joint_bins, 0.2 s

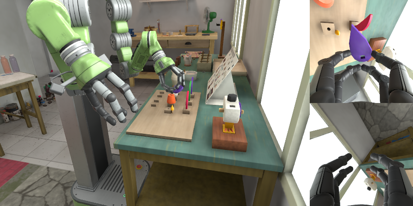R joints 62 2 57 81 102 -157 -120, 410 -551 274, 57 -2 -82, -69 53 -49, 44, tips 19 -30 147, 18 30 146, -18 30 146, -18 -30 147. L joints -41 -6 20 120 32 -122 -98, 447 -63 161, 54 -25 -80, 84 14 53, 46, tips 18 30 146, 18 -32 146, -18 -7 140, -18 7 140. Torso joints 691. Base. Camera 607 -933 490, -27 87 -41, 96 27 -4

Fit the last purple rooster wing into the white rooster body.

128 128 128 128 128 128 128 90 128 128 128 128 128 128 128 128 128 128 128 128 117 136 115 123 89 164 101 63 128 128 128 128 128 128 128 128 128 128 128 128 128 128 128 128
